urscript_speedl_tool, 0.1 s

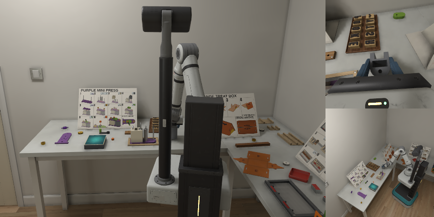R 75 625 1597, 1 70 72, 100 0 -1, 53. Base. Camera 711, 0 30 95, 100 -1 0

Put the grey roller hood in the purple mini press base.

speedl(in_tool([0.084, -0.067, -0.155, 0.36, -0.50, -0.39]), a=5)
rq_move(155)
set_base([0.000, 0.000, 0.00])
